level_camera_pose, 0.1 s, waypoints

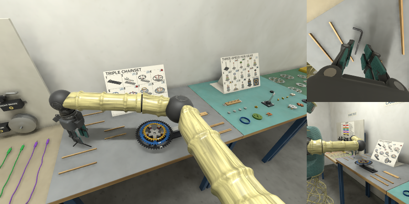R -372 548 447, 1 100 1, 36 -1 93, 31. Base. Camera 1467, 0 59 81, 100 0 0
R407637362501600501536499593031 B500500500

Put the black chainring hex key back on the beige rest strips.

R412627357501600501536499593038
